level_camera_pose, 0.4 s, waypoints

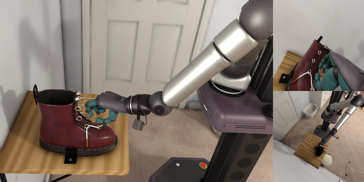R -78 606 661, -53 84 11, -81 -54 23, 5, tips 18 33 106, 18 61 108, 6 43 74, -10 40 66, -21 39 59. Base. Camera 748, 6 59 81, 99 -11 0
R481652415447584511419446523005t500500500i500500500m500500500r500500500l500500500 B500500500

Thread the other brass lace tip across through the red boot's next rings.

R488644433450585517431450551006t500499501 B500501500
